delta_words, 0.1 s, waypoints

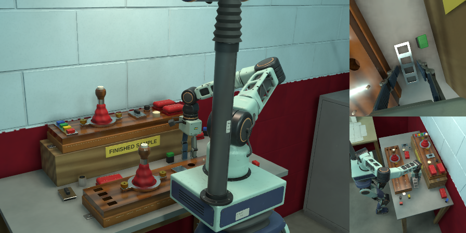R 80 719 1584, 0 100 0, -47 0 88, 61. Base. Camera 751, 1 32 95, 100 -3 0

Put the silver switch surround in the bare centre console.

R down 8 cw 1 B500501500
